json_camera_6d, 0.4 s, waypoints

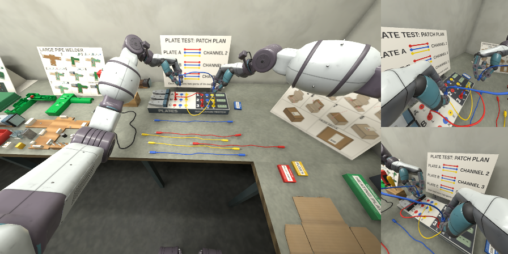R 126 -197 655, -51 65 57, -22 -74 64, 0, tips 21 45 152, 25 71 154, 9 56 78. L -65 -254 696, 50 78 36, -60 62 -50, 0, tips 21 -44 153, 24 -70 155, 9 -55 79. Base. Camera 1351, 0 -63 -78
{"right": {"position": [0.126, -0.197, 0.655], "rotation": [-0.833, -0.201, -0.515, -0.219, -0.735, 0.642], "gripper": 0.000, "thumb": [0.021, 0.045, 0.152], "index": [0.025, 0.071, 0.154], "middle": [0.009, 0.056, 0.078]}, "left": {"position": [-0.065, -0.254, 0.696], "rotation": [0.619, -0.037, -0.785, -0.602, 0.619, -0.504], "gripper": 0.000, "thumb": [0.021, -0.044, 0.153], "index": [0.024, -0.070, 0.155], "middle": [0.009, -0.055, 0.079]}, "base": [0.000, 0.000, 0.000]}

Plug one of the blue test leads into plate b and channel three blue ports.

{"right": {"position": [0.112, -0.204, 0.694], "rotation": [-0.806, -0.239, -0.542, -0.212, -0.738, 0.640], "gripper": 0.000, "thumb": [0.026, 0.060, 0.147], "index": [0.027, 0.057, 0.149], "middle": [0.009, 0.056, 0.078]}, "left": {"position": [-0.066, -0.251, 0.734], "rotation": [0.606, -0.031, -0.795, -0.614, 0.617, -0.492], "gripper": 0.000, "thumb": [0.023, -0.060, 0.148], "index": [0.027, -0.056, 0.150], "middle": [0.009, -0.055, 0.079]}, "base": [0.000, 0.000, 0.000]}
